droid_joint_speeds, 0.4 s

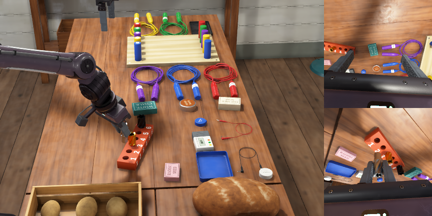R joints 101 22 -122 74 -39 15 98, 647 -65 933, 26 33 -91, -78 62 0, 21. L joints 138 34 -138 84 -79 40 127, 541 292 1137, 0 0 -100, 0 100 0, 110. Torso joints 754. Camera 924 -1314 1774, -11 85 -52, 99 12 -1

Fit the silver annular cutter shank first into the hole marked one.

[-0.15, -0.04, -0.01, -0.09, 0.08, -0.06, -0.05, 1.00, 0.00, 0.00, 0.00, 0.00, 0.00, 0.00, 0.00, 0.00, 0.000]
